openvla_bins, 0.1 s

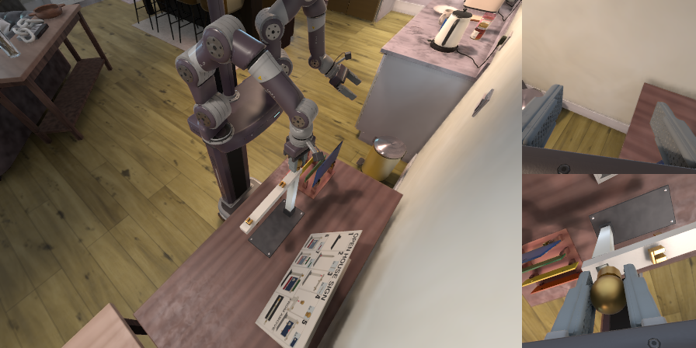R 126 -32 812, 5 58 81, -76 55 -35, 33. L 428 -385 1060, 83 52 22, -39 81 -44, 94. Base. Camera 1071, -2 -58 -81

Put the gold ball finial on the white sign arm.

128 130 136 128 125 125 62 128 128 128 128 128 128 255 128 128 128
